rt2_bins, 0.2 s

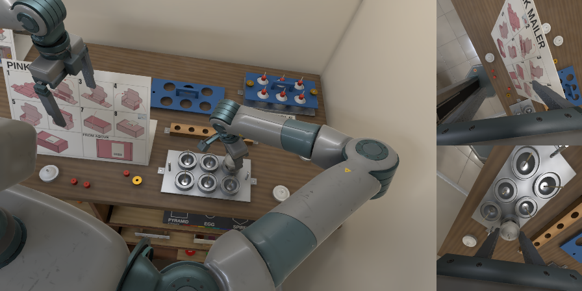R 565 -223 79, 18 -18 -97, 71 71 0, 54. L 435 201 290, -1 0 -100, 100 0 -1, 128. Base. Camera 25 -244 950, 54 8 -84, 32 -94 12

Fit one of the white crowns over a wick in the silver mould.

0 129 128 117 128 128 128 167 128 128 128 128 128 128 0 128 128 128
